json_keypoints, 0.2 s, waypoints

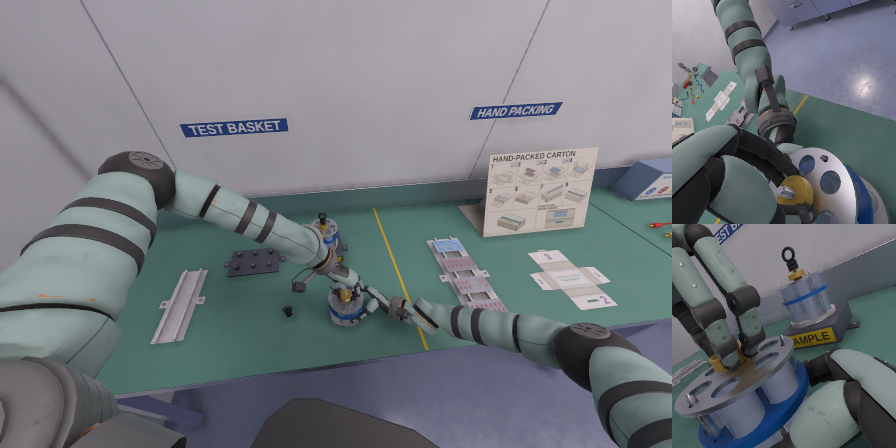R 412 69 32, -46 82 -34, 87 48 0, 72, tips 12 -1 105, 17 88 105, 3 78 106. L 407 80 101, 0 1 -100, -16 99 1, 23, tips 14 -21 104, 20 -56 105, 5 -58 106. Base. Camera 111 20 639, 70 19 -69, 25 -97 -2
{"right": {"points": [466.7, -29.8, 72.8, 371.9, 46.8, 32.2, 452.2, 91.3, 32.3], "thumb": [12.5, -1.2, 104.9], "index": [17.2, 87.9, 104.6], "middle": [3.2, 78.3, 106.2]}, "left": {"points": [406.9, 79.2, 220.8, 403.2, 101.3, 100.9, 409.9, 58.5, 100.6], "thumb": [14.0, -21.4, 104.3], "index": [20.2, -56.4, 105.3], "middle": [5.1, -58.1, 105.7]}, "base": [0.0, 0.0, 0.000]}

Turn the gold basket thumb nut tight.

{"right": {"points": [466.2, -29.2, 73.4, 378.0, 50.9, 32.4, 445.1, 88.1, 32.6], "thumb": [12.4, 17.1, 105.8], "index": [17.8, 82.6, 105.7], "middle": [2.6, 71.9, 105.1]}, "left": {"points": [405.9, 78.8, 221.3, 408.9, 93.2, 101.4, 402.6, 65.9, 101.2], "thumb": [12.8, -30.7, 102.3], "index": [19.3, -52.3, 104.3], "middle": [5.1, -51.1, 103.7]}, "base": [0.2, 0.2, 0.000]}
